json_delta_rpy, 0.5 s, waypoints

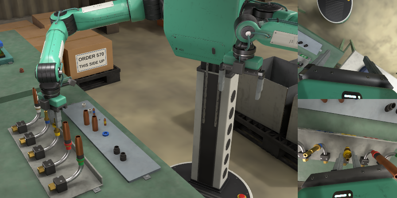R 639 -350 125, 0 1 -100, 12 99 1, 26. L 426 282 331, 0 0 -100, 0 100 0, 110. Base. Camera 1501 606 884, -75 -47 -47, -52 85 -1

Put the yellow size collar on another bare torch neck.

{"right": {"position": {"x": 0.1, "y": -0.3, "z": -13.5}, "grip": 0.00}, "left": {"position": {"x": 0.0, "y": -0.3, "z": 0.1}}, "base": {"forward": -0.2, "left": -0.2, "turn_left": 0.0}}
